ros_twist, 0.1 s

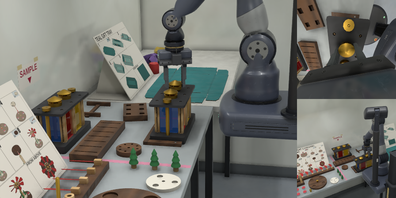R 336 -3 156, 0 0 -100, -93 -36 0, 46. Base. Camera 36 1616 620, 23 -93 -30, -97 -23 -3

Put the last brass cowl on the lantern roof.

twist: {linear: {x: -0.001, y: -0.003, z: -0.016}, angular: {x: 0.00, y: 0.00, z: 0.00}}
gripper: {position: 0.037}
cmd_vel: {linear: {x: 0.000, y: 0.000}, angular: {z: 0.00}}
